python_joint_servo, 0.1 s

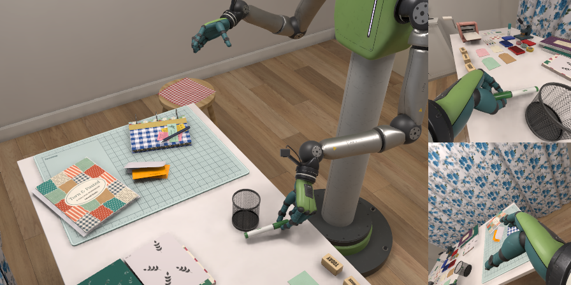R joints -6 29 15 124 59 -47 60, 513 -268 305, 46 84 -28, 87 -49 -2, 96, tips 15 -12 123, 21 106 124, 4 106 125, -13 107 122, -28 104 102. L joints 14 16 -13 83 -26 -63 110, 628 343 40, 60 -9 -80, -21 -98 -5, 5, tips 15 -33 124, 16 -60 125, 7 -45 63, -10 -42 56, -22 -42 51. Camera 1246 1054 1092, -38 -68 -63, -87 49 -1
right.servo_j([-0.111, 0.510, 0.266, 2.158, 1.030, -0.815, 1.040])
right.gripper.move(0.096)
right.move_thumb(0.015, -0.012, 0.123)
right.move_index(0.021, 0.106, 0.124)
right.move_middle(0.004, 0.106, 0.125)
right.move_ring(-0.013, 0.107, 0.122)
right.move_little(-0.028, 0.104, 0.102)
left.servo_j([0.251, 0.275, -0.228, 1.449, -0.450, -1.099, 1.926])
left.gripper.move(0.005)
left.move_thumb(0.015, -0.033, 0.124)
left.move_index(0.016, -0.060, 0.125)
left.move_middle(0.007, -0.045, 0.063)
left.move_ring(-0.010, -0.042, 0.056)
left.move_little(-0.022, -0.042, 0.051)

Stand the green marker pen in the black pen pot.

left.servo_j([0.262, 0.339, -0.252, 1.572, -0.381, -1.178, 1.767])
left.gripper.move(0.000)
left.move_thumb(0.016, -0.045, 0.120)
left.move_index(0.017, -0.049, 0.121)
left.move_ring(-0.010, -0.043, 0.056)
left.move_little(-0.022, -0.041, 0.052)
